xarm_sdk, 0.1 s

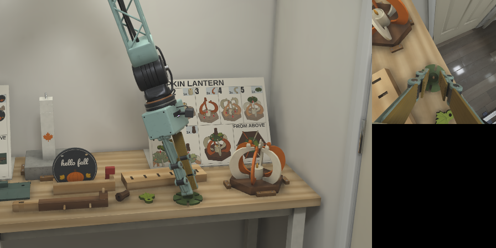R 845 155 47, 29 -20 -93, -56 -83 1, 30. Camera 496 -1326 728, 21 93 -31, 98 -22 2
arm.set_servo_cartesian([844.9, 155.3, 46.9, 179.6, -20.9, -33.7])
arm.set_gripper_position(144)

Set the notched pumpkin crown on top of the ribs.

arm.set_gripper_position(7)
